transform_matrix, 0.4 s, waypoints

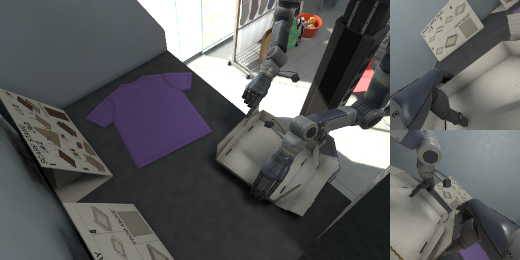R 390 -66 867, 61 11 -78, 72 35 61, 69, tips 17 -10 123, 15 104 124, 6 43 74, -10 40 66, -21 39 60. L 537 145 787, 25 4 -97, -96 -13 -25, 96, tips 12 11 121, 21 -106 124, 4 -106 125, -12 -107 122, -28 -104 103. Base. Camera 970 356 1738, -34 -47 -82, -77 64 -4
right matrix: -0.339 0.715 0.611 0.390 0.931 0.350 0.106 -0.066 -0.138 0.605 -0.784 0.867; gripper: 0.069; thumb: 0.017 -0.010 0.123; index: 0.015 0.104 0.124; middle: 0.006 0.043 0.074; ring: -0.010 0.040 0.066; little: -0.021 0.039 0.060
left matrix: 0.136 -0.959 0.247 0.537 -0.991 -0.130 0.043 0.145 -0.009 -0.250 -0.968 0.787; gripper: 0.096; thumb: 0.012 0.011 0.121; index: 0.021 -0.106 0.124; middle: 0.004 -0.106 0.125; ring: -0.012 -0.107 0.122; little: -0.028 -0.104 0.103
base: 0.000 0.000 0.000

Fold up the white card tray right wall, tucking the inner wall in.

right matrix: -0.325 0.758 0.565 0.398 0.945 0.287 0.158 -0.067 -0.042 0.586 -0.810 0.878; gripper: 0.067; thumb: 0.018 -0.008 0.123; index: 0.016 0.105 0.124; middle: 0.006 0.043 0.073; little: -0.021 0.039 0.059
left matrix: 0.125 -0.956 0.267 0.536 -0.992 -0.119 0.040 0.146 -0.006 -0.270 -0.963 0.775; thumb: 0.018 0.008 0.123; ring: -0.012 -0.107 0.121; little: -0.028 -0.104 0.102
